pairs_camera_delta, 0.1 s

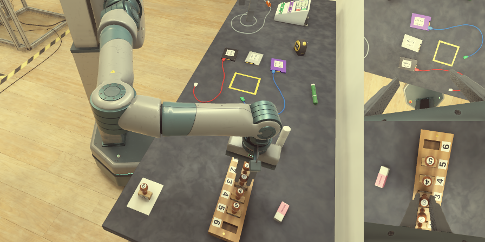R 184 173 784, 0 68 74, -93 -28 26, 23. L 256 -448 1054, -1 67 74, 6 74 -67, 128. Base. Camera 755, 1 -67 -74

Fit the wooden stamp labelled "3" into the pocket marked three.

R: position x=+0 y=+4 z=+5 grip=-5 | L: position x=+0 y=+0 z=+0 | base forward=+0 left=+0 turn_left=+0.0
